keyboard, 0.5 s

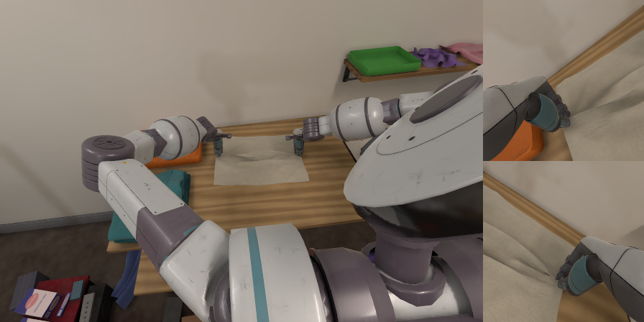R 226 849 901, 1 100 0, 0 0 100, 0, tips 20 47 153, 30 63 155, 5 55 152. L -167 830 906, 0 100 -2, -1 -2 -100, 0, tips 22 -48 155, 31 -65 156, 7 -59 153. Base. Camera 1660, -5 71 71, 100 6 0

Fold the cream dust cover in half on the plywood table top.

R> d1 r43 w1 q1 index -1 -1 0 middle 0 0 1 L> r29 s1
